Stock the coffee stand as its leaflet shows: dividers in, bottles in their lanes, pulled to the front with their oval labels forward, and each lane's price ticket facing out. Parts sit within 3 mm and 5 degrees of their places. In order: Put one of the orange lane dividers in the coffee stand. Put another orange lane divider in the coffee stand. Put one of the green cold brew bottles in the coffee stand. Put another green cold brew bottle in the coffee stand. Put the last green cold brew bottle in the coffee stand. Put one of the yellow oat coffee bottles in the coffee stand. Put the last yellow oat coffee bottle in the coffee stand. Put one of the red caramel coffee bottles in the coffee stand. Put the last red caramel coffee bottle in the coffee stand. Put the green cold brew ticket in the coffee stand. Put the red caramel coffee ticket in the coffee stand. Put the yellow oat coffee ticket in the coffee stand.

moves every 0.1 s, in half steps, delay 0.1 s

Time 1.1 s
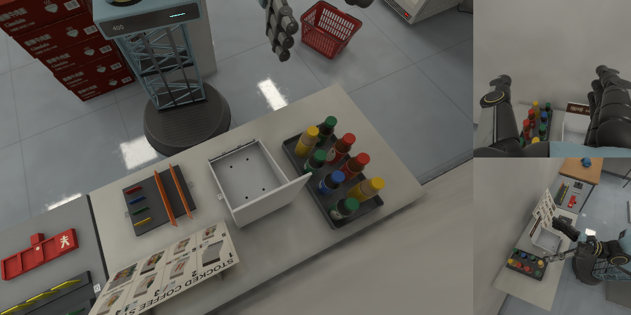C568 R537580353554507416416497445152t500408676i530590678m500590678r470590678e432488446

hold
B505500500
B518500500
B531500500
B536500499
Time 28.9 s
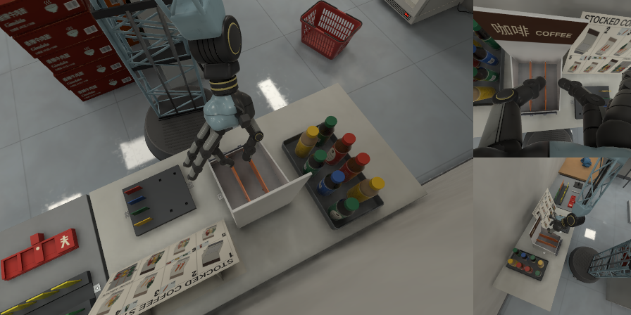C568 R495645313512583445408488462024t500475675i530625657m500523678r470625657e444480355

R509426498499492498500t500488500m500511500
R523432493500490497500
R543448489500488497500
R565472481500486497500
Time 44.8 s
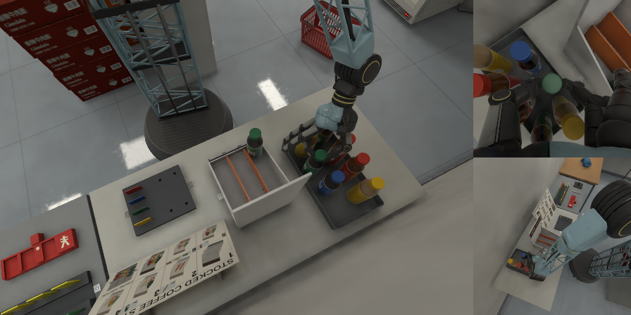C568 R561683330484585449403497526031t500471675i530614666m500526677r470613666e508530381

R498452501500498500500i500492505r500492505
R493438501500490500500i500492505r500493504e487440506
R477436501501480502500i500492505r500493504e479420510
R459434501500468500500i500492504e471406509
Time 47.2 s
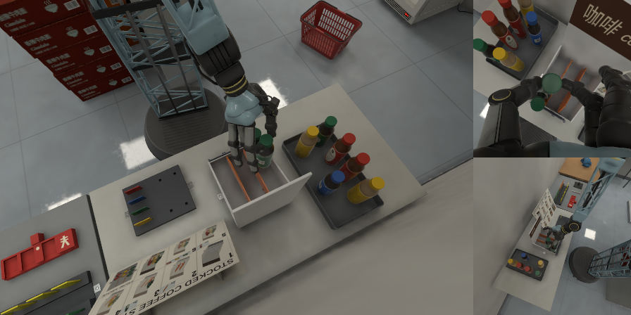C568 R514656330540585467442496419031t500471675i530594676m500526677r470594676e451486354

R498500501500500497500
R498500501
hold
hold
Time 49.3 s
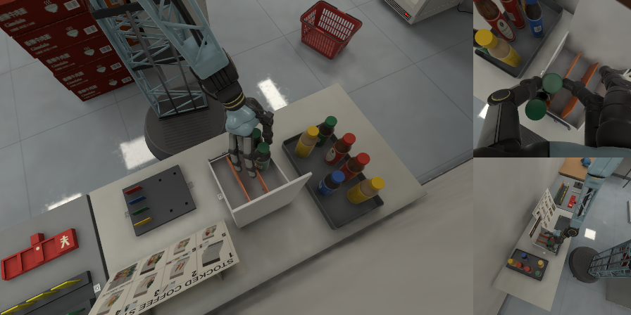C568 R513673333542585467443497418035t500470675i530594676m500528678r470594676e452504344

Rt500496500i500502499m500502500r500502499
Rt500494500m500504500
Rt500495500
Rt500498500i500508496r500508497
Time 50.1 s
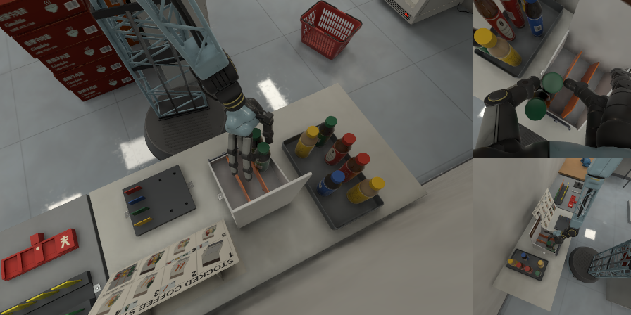C568 R513674333542585468443497418045t500465675i530614666m500533678r470613666e453504344

Ri500508494r500508494
R500496500t500498500m500503500
R500484500i500502498r500503497
R500468500500502500500t500498500
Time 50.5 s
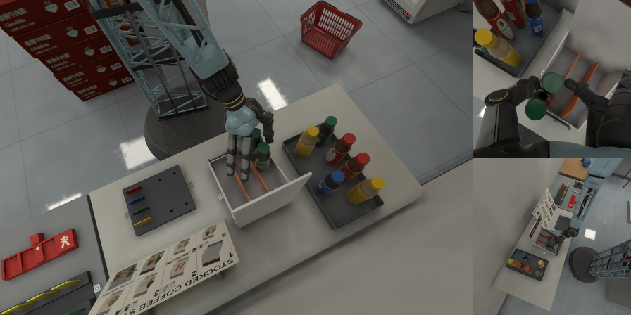C568 R513673333542585468443497418048t500463676i530624657m500535678r470624658e453504344

R504456505499506498500i500501499
R515450508497512497500i500504496
R534460518496522495500e549466545
R556472531495528494500e579482556
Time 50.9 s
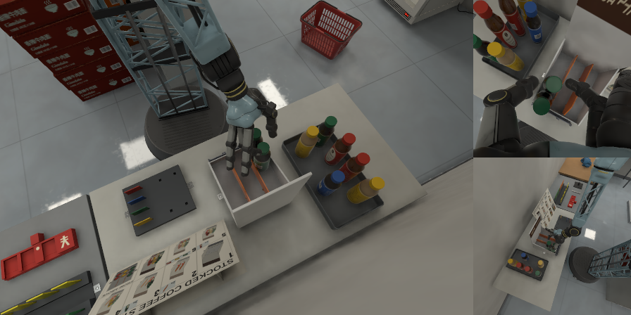C568 R515664334541584464437497422051t500462676i530622659m500536678r470624657e453496349

R576488540492532494500e602502560
R585500543490536495500i500503498e610518564
R587508546490538495500e612530569
R593510550488538495500
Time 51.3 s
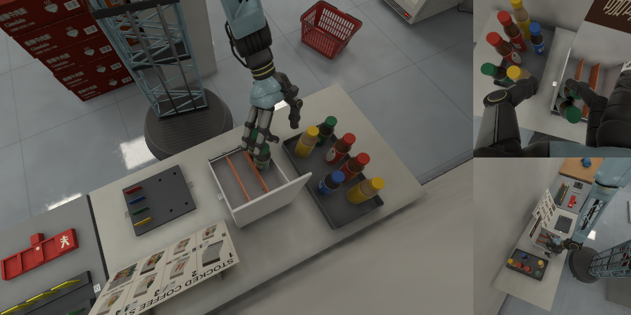C568 R531661342534580450420497440051t500462676i530623658m500536678r470624657e472495360

R598510553488540495500
R606510556486542496500
R609512559486544496500
R609516559486546496500
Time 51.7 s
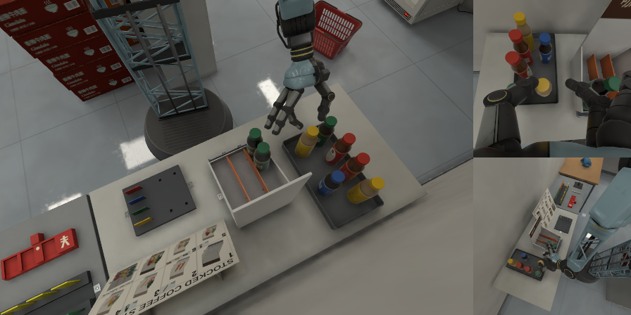C568 R553663352520573435406496467051t500462676i530625657m500536678r470625657e495504377

R598522553486542499500
R576534543489536499500
R550540528490528498500
R525536513493516498500
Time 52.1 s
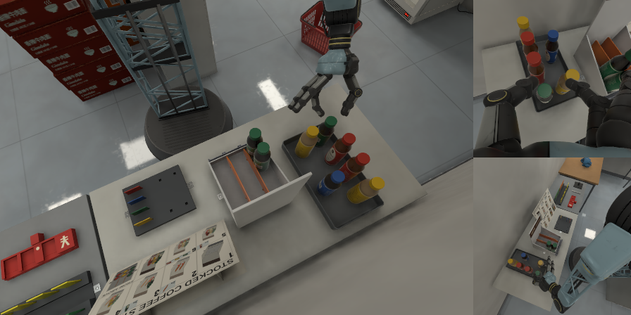C568 R571669362499567426400496497051t500462676i530625657m500536678r470625657e512522392

R507526505496506498500
R500514500499502498500
R500506500
hold
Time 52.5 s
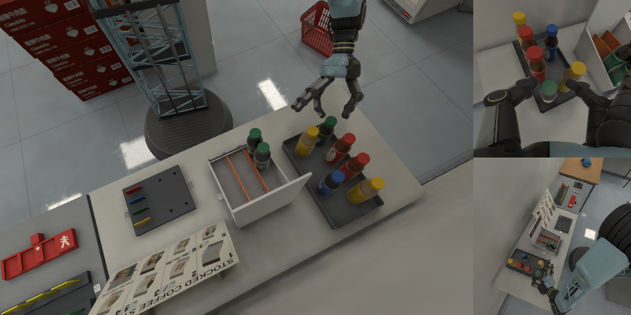C568 R573674363495565424400497503051t500462676i530625657m500536678r470625657e516532396

R500500500
hold
hold
R502510499
R500522497
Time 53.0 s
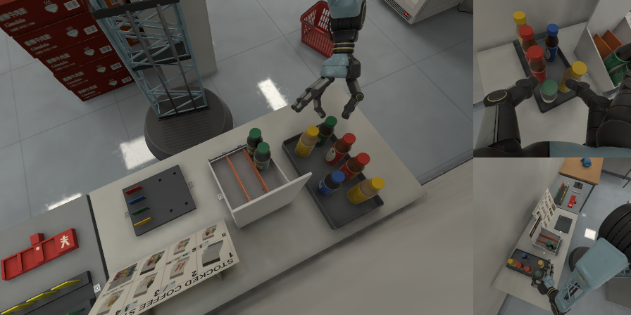C568 R573674363496565424400497503051t500462676i530625657m500536678r470625657e516532396

R500536497499502498500
R500544497
R502538499
R500526500
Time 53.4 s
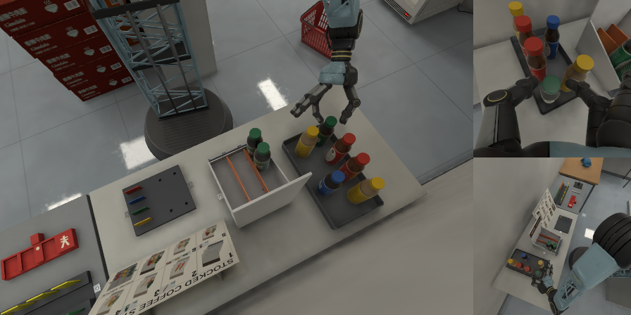C568 R574682362495565424400497504051t500462676i530625657m500536678r470625657e518539396

hold
hold
R499500498
hold
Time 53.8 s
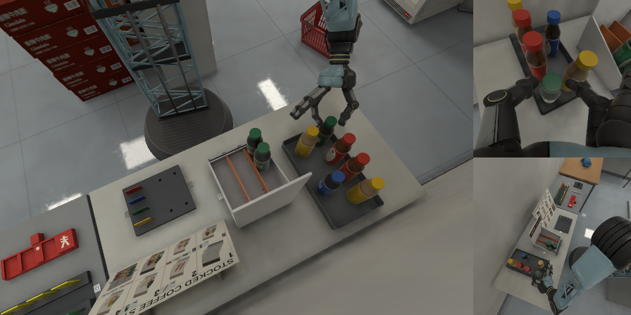C568 R574685362495565424400497504051t500462676i530625657m500536678r470625657e518542396

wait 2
Rt500504500m500497501
Rt500507500m500494500
Rt500510500m500491500
Rt500505500m500494500
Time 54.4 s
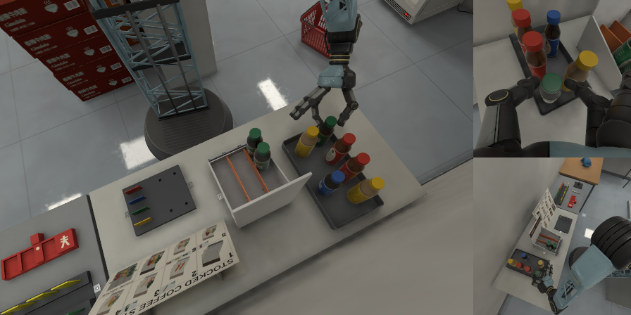C568 R574685362496565424400497504044t500466676i530625657m500533678r470625657e518542396

Rt500505500m500495500
Rt500501500m500495500
Rt500505498i500499501m500494498r500499501
Rt500513496i500494505m500482494r500495504
Rt500520493i500493506m500472489r500493506
Rt500521493i500492506m500470488r500492506
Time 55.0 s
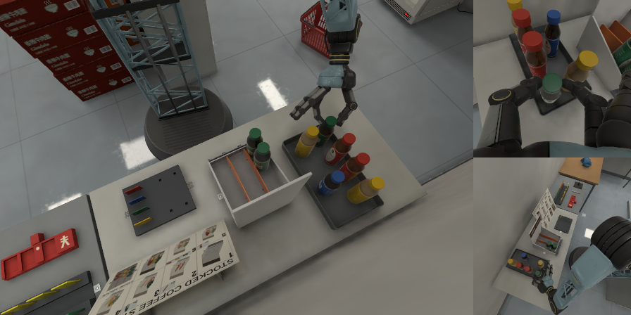C568 R574685362496565424400497504033t500470676i530623658m500527678r470623658e518542396

R498492501t500521492i500492506m500469487r500492506
R498482501i500492506r500492506
R500462500i500492505r500492505
R500442500500498500500i500492505r500492505
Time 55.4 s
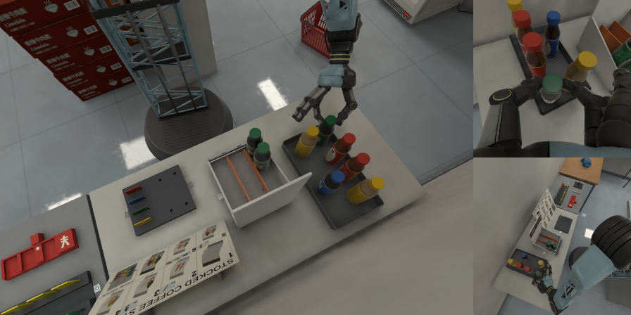C568 R574683362496565424400497504031t500472675i530613666m500526677r470614665e518540396

R501422502i500492505r500492505
R500408503501496502500i500492505r500492505
R498396501501494502500i500492505r500492504
R497386500500494500500i500492504r500492504
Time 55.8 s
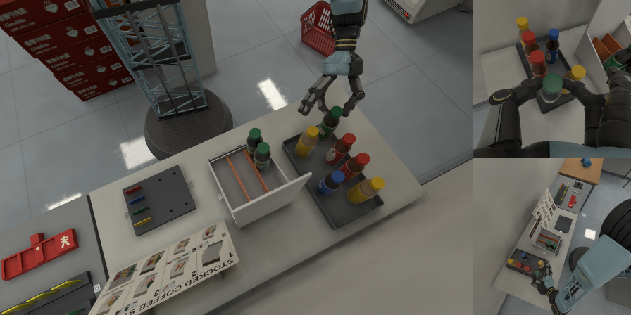C568 R574668363497565424400497501031t500472675i530604672m500526677r470604672e515527395

R497382500500494500500t500520493r500493503
R496384498500492500500
R491398492498492501500
R480416486498490501500
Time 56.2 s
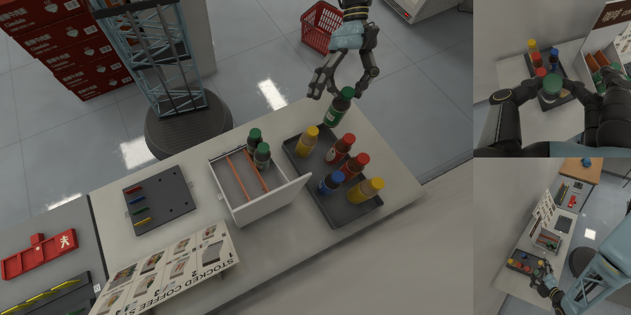C568 R573643362502565424400498495031t500472675i530596676m500526677r470595675e506505394

R468438475500490500500
R456456464500488500500i500499500
R441478453500486500500
R431496444500486500500
